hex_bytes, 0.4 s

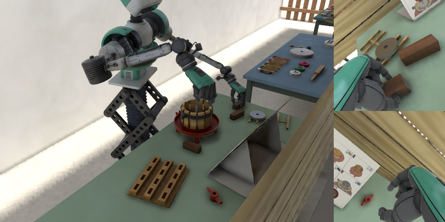R 121 534 951, 0 100 0, 78 0 -63, 23, tips 15 20 124, 15 73 125, 6 43 74, -10 40 66, -22 39 60. L 409 905 1564, 2 99 -16, -69 13 71, 21, tips 15 -22 124, 15 -72 125, 6 -43 74, -10 -40 66, -21 -39 60. Base. Camera 1695, -2 52 86, 100 3 0

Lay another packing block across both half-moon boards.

800800800800800800C37800800800800800800800800800800800800800800800800800800800800800FA080C7C17E781084B7E98018017DD8028037E88008097E5800800800
